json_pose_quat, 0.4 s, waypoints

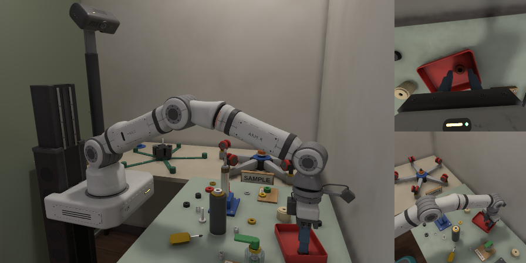R 768 -162 37, 0 0 -100, 0 -100 0, 36. Camera 704 -822 465, -30 93 -22, 95 31 -1
{"arm": {"position": [0.768, -0.162, 0.037], "rotation": [0.000, 1.000, 0.001, -0.002], "gripper": 0.036}}

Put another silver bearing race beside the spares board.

{"arm": {"position": [0.676, -0.091, 0.140]}}
